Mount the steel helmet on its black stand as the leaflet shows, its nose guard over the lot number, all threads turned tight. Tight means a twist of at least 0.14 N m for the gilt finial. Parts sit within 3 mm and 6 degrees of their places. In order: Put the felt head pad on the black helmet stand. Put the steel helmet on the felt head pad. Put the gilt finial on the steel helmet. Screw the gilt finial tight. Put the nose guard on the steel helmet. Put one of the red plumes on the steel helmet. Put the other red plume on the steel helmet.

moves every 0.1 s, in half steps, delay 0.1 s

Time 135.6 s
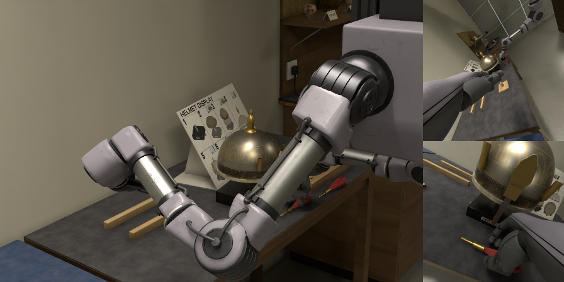C521 R557720704487598486428500569028t515525624i522568626m505569625r489540566l473538559e635663634 L458661569506598518462519409042t569412586i530360601m505351606r480359601l456381589e501640488

R500512500502500501500
hold
hold
hold
R500500500t500503500i500496500m500497500
Rt500504500i499494500m500495500
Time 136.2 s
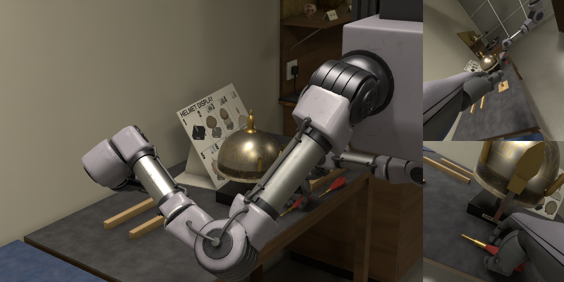C521 R557723704487598487428500569028t515525624i522569626m505569625r489540566l473538559e634663634 L458661569506598518462519409042t569412586i530360601m505351606r480359601l456381589e501640488

Rt500504500i499494500m500495500
Rt500504500i499494500m500495500
Rt500503500i499494500m500495500
Rt500503500i499494500m500495500
Rt500503500i499493499m500495500
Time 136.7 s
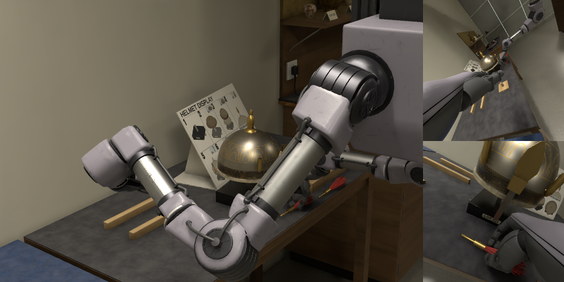C521 R557723704487598487428500569015t515531624i522560626m505561625r489540566l473538559e634663634 L458661569506598518462519409042t569412586i530360601m505351606r480359601l456381589e501640488

Rt500499500m500495500
Rt500505499i500497499m500498499
Rt501514496i500495498m500496497r500501498l500500498
Rt502523492i499491496m500493495r500500497
Rm500491495r500500497l500500497
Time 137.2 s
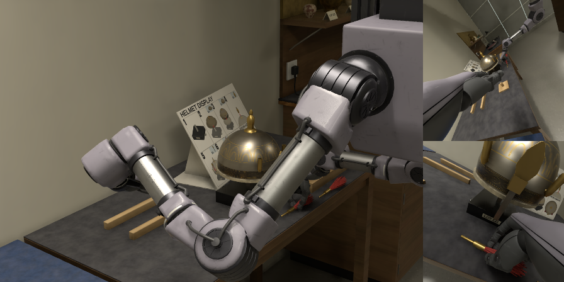C521 R557723704487598487428500569010t515531624i521556626m505558625r489540565l473538559e634663634 L458661569506598518462519409042t569412586i530360601m505351606r480359601l456381589e501640488

R500490500t503521493i499488496m500490496r500500497
R500470500r500500497l500500498
R500456500r500500497l500500498
R500454500i499488495m500490495r500501497l500500498
R500466500
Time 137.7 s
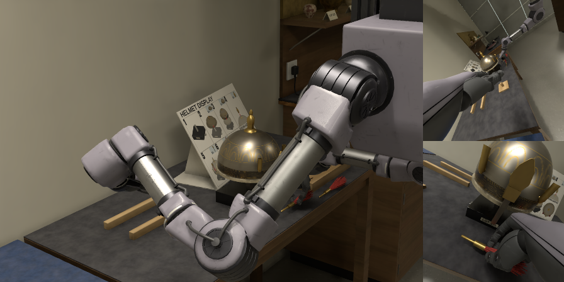C521 R557717704487598487428500569009t515533624i521556626m505558625r489540560l473538555e636663634 L458661569506598518462519409042t569412586i530360601m505351606r480359601l456381589e501640488

Rr500501498l500501498
hold
Rr500501498l500501498
hold
hold
R511486492508494498500r500501500l500501499
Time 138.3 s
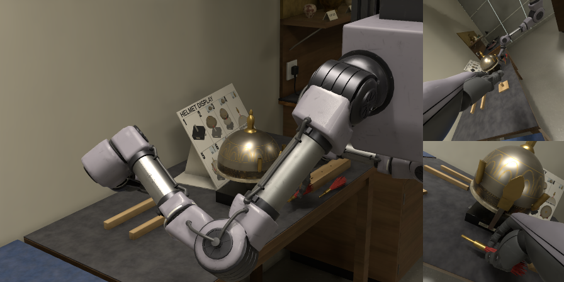C521 R557713704487598487428500569008t515533624i521555626m505558625r488542556l473539552e637662635 L458661569506598518462519409042t569412586i530360601m505351606r480359601l456381589e501640488

R525472484519488494500
R541456474534482491500
R548440469546474490500
R547426471557468487500
R540418480563464484500
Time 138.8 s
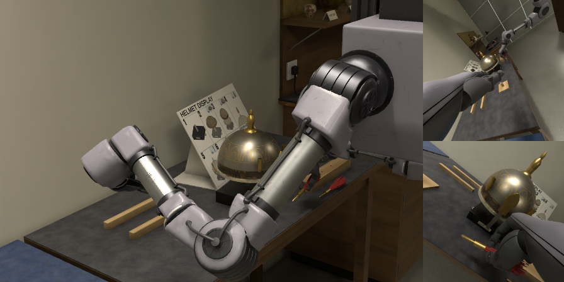C521 R565703700493599509419489558008t515533624i521555626m505558625r488543556l472540551e649661628 L458661569506598518462519409042t569412586i530360601m505351606r480359601l456381589e501640488

R524416493563464484500
R511418506565462485500
R491420520565462485500
R477418535566462483500
R460420549565464485500
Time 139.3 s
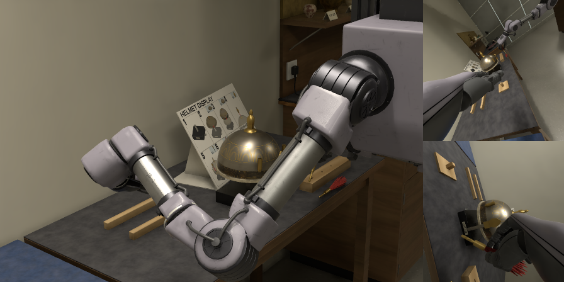C521 R571680701493577563403479515008t515533624i521555626m505557625r488543556l472540551e662657622 L459661569506598518462519409042t569412586i530360601m505351606r480359601l456381589e501640488

R448422561564466486500
R440432566557468487500
R439444565549472488500
R452466552536480492500
R464488538525486495500
